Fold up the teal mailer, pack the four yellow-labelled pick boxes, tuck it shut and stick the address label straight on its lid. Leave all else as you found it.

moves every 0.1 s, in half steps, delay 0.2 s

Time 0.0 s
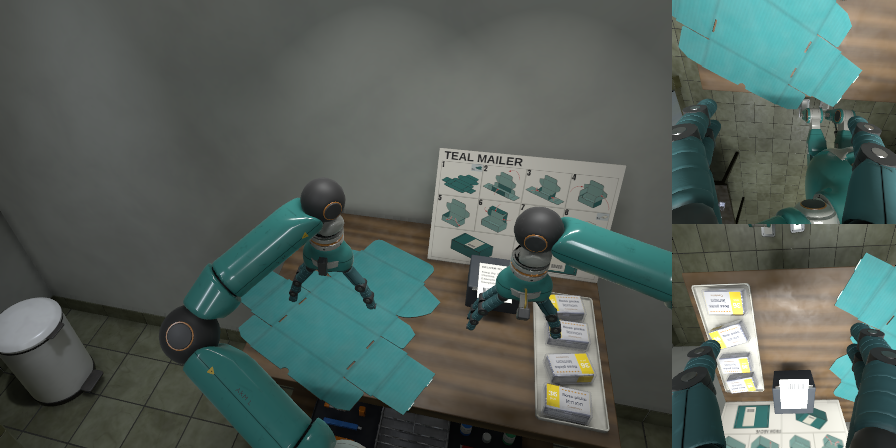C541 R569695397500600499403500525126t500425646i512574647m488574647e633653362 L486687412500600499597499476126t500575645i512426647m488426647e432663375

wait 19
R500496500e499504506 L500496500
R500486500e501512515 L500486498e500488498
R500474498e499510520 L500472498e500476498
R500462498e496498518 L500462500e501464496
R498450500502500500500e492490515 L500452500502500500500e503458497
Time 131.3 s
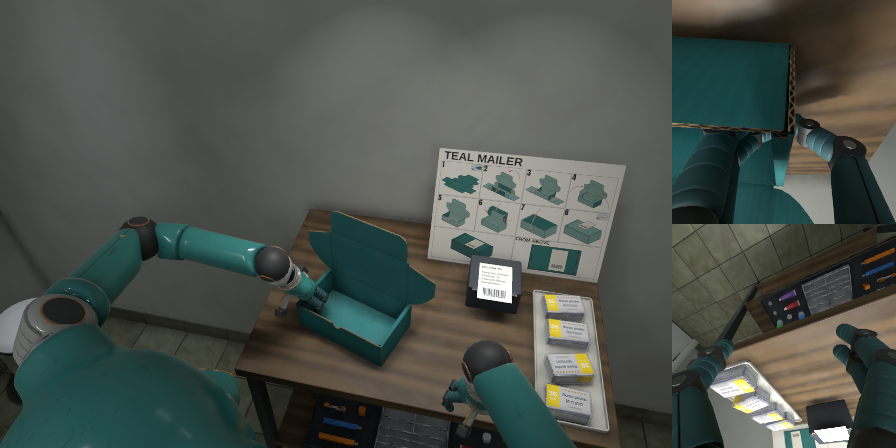C541 R554726370512598516419500559103t500439646i512559647m488559647e553652287 L472741457527590535417503556004t500510645i512490646m488490646e384682454

L500502500 B502462526
B502461526
B503461526
B503461527
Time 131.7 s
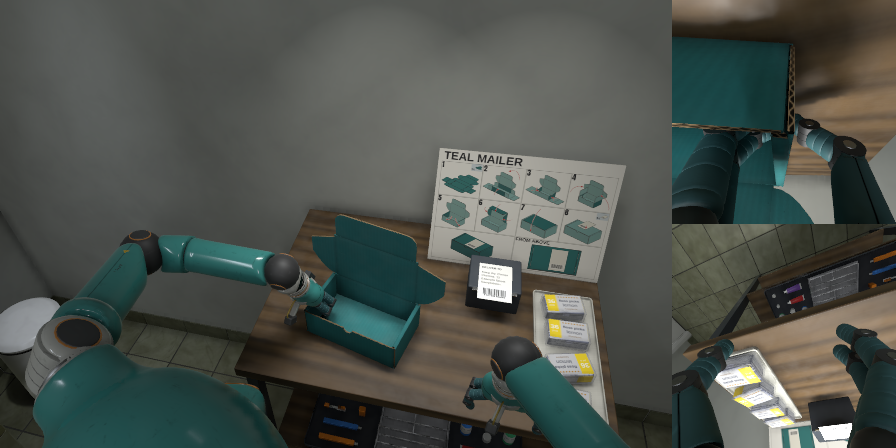C541 R564726372511598517415500552103t500439646i512559647m488559647e570652289 L476741452524590537413503550004t500510645i512490646m488490646e388682443

B502462527
R500500502 B502462526
B502463525
B502464525
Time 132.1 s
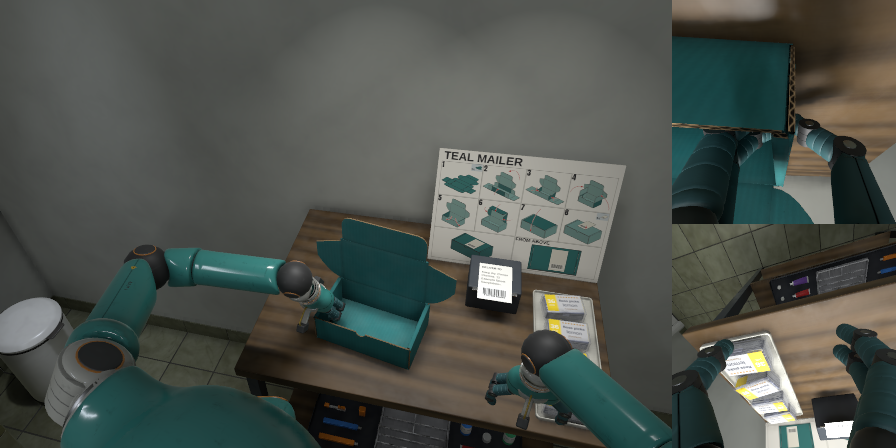C541 R575727375509598518411500545103t500439646i512559647m488559647e587652293 L481741448521590539409503542004t500510645i512490646m488490646e393682432

B502465524
B502467523
B502469521
B502471520
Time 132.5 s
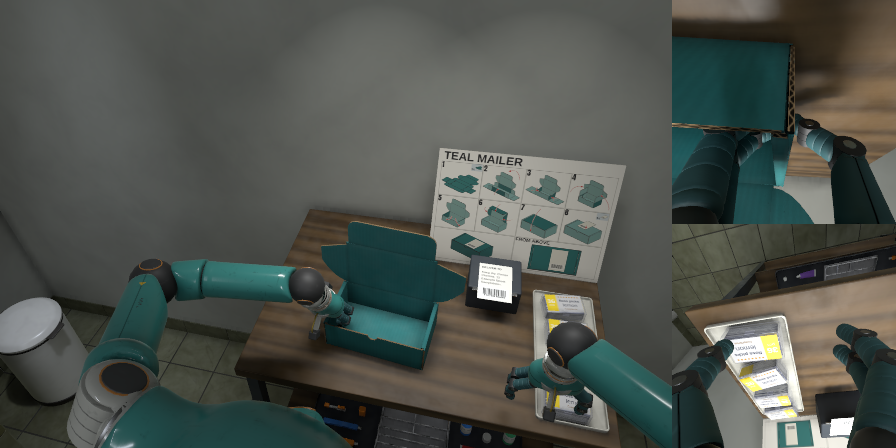C541 R585727378508598519408500538103t500439646i512559647m488559647e603653298 L485741444518590540407503536004t500510645i512490646m488490646e400682421

B502473518
B501476516
B501479514
B501482513
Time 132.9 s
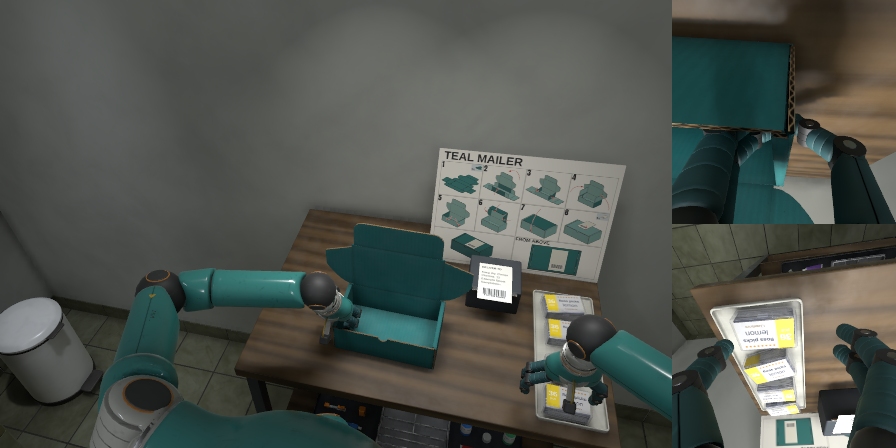C541 R593727382507598519406500533103t500439646i512559647m488559647e616653303 L489741441516590541405503530004t500510645i512490646m488490646e405682413

B501485510
B500488508
B500492506
B500495503
